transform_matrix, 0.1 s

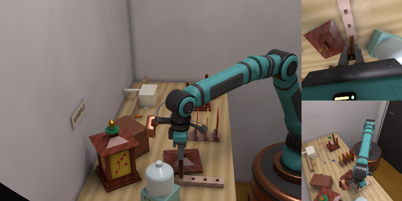R 800 407 936, 0 0 -100, 27 96 0, 16. Camera 984 1448 1723, -7 -88 -46, -99 10 -5
matrix: -0.963 0.269 -0.003 0.800 0.269 0.963 -0.004 0.407 0.002 -0.005 -1.000 0.936; gripper: 0.016

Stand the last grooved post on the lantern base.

matrix: -0.963 0.269 -0.002 0.796 0.269 0.963 -0.003 0.391 0.001 -0.003 -1.000 0.983; gripper: 0.000
